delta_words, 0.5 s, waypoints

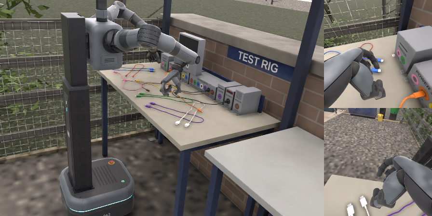R 90 577 1443, 25 88 -40, -95 14 -29, 18, tips 17 22 108, 26 70 109, 6 44 75, -13 40 67. L 6 632 2243, 45 87 21, 56 -9 -82, 16, tips 17 -23 108, 26 -69 109, 6 -44 75, -13 -40 66. Base. Camera 1568, 3 41 91, 100 -7 0

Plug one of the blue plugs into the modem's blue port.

R right 0 open 1t500500501i500500500m500500500r500500500 L left 67 down 46 away 56 tipnear 2 cw 14 open 1t500500500i500500500m500500500r500500500 B500500500
